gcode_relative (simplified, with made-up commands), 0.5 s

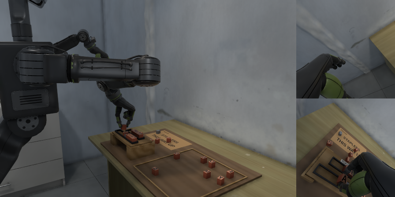R 397 -11 125, -12 -2 -99, 99 0 -12, 9, tips 15 30 124, 15 62 125, 7 46 63, -10 42 56, -22 42 51. L 462 419 354, -1 0 -100, -100 -9 1, 96, tips 15 12 123, 21 -106 124, 4 -106 125, -13 -107 122, -28 -104 102. Base. Camera -33 -952 462, 50 84 -20, 86 -52 -1

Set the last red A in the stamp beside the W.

T1 G91 G1 X-0.4 Y-0.1 Z-9.8 A0.2 B-0.5 C-0.2 S0.0
